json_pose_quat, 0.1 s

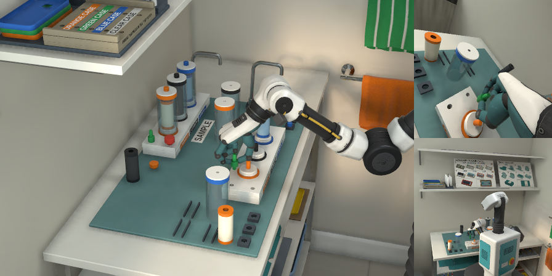R 606 -242 909, 3 2 -100, 99 17 3, 7, tips 18 31 106, 18 62 108, 6 45 63, -10 43 55, -22 42 51. Base. Camera 745 1261 1889, -4 -86 -51, -100 5 -1
{"arm": {"position": [0.606, -0.242, 0.909], "rotation": [0.004, 0.645, 0.764, 0.018], "gripper": 0.007, "thumb": [0.018, 0.031, 0.106], "index": [0.018, 0.062, 0.108], "middle": [0.006, 0.045, 0.063], "ring": [-0.010, 0.043, 0.055], "little": [-0.022, 0.042, 0.051]}, "base": [0.000, 0.000, 0.000]}

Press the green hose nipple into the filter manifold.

{"arm": {"position": [0.614, -0.219, 0.891], "rotation": [0.003, 0.642, 0.766, 0.018], "gripper": 0.000, "thumb": [0.018, 0.037, 0.103], "index": [0.019, 0.055, 0.104], "ring": [-0.010, 0.043, 0.056], "little": [-0.021, 0.042, 0.051]}}
